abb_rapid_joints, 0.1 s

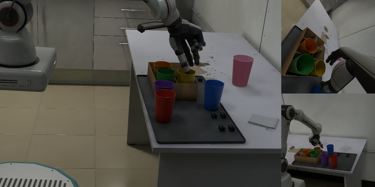R joints 3 25 106 57 35 -144, 713 65 146, 40 -16 -90, 36 93 -1, 82, tips 22 15 177, 34 118 178, 9 119 178, -14 57 94, -30 55 85. Torso joints 472. Camera 452 -1637 739, 4 92 -39, 100 -2 6
MoveAbsJ [2.7,25.4,106.1,57.1,34.7,-143.5], vmax, fine, tool0;
g_MoveTo 82.4;
Set_thumb [21.5,14.7,176.6];
Set_index [34.2,118.3,178.3];
Set_middle [9.1,118.5,178.0];
Set_ring [-13.8,56.9,93.7];
Set_little [-30.5,55.2,84.8];
Set_torso [472.4];

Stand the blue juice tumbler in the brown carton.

MoveAbsJ [5.5,27.8,100.0,52.6,35.6,-137.5], vmax, fine, tool0;
g_MoveTo 83.7;
Set_thumb [21.8,13.9,176.6];
Set_index [34.1,118.9,178.3];
Set_middle [9.0,119.1,178.0];
Set_ring [-13.8,56.9,93.6];
Set_little [-30.3,55.1,85.0];
